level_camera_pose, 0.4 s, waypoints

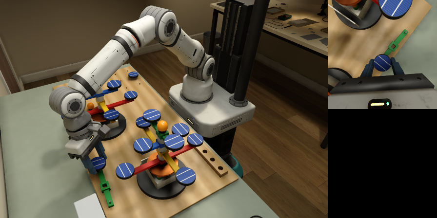R -198 596 481, 19 98 -7, -34 0 -94, 48. Camera 1508, 0 63 78, 100 0 0
R450649370519598493466500406048

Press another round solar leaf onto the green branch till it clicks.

R451654370519598493466500406038
